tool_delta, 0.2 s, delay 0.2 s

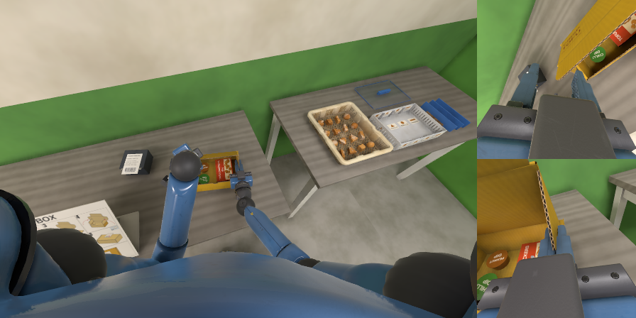R -2 773 456, -14 15 98, 99 1 14, 6. L -178 583 376, -21 75 63, 53 63 -57, 52. Base. Camera 1668, 0 85 53, 100 0 0

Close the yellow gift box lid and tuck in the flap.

R499500501500500500494 L552496538484509552500 B500500500
